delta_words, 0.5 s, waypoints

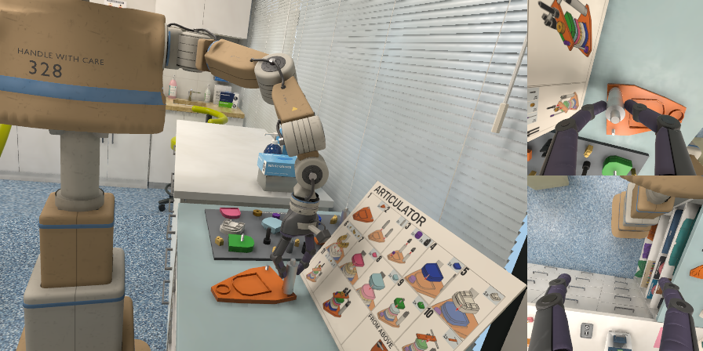R -553 85 677, 0 100 0, 94 0 33, 126, tips 0 -74 146, 0 74 147. L 128 440 730, 0 100 1, -84 1 -55, 24, tips 0 21 145, 0 -19 146. Base. Camera 509, 5 30 95, 99 -15 0

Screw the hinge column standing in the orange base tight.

R right 0 tipaway 0 L near 1 tipnear 1 ccw 11 open 6t500502500i500497500 B500500500
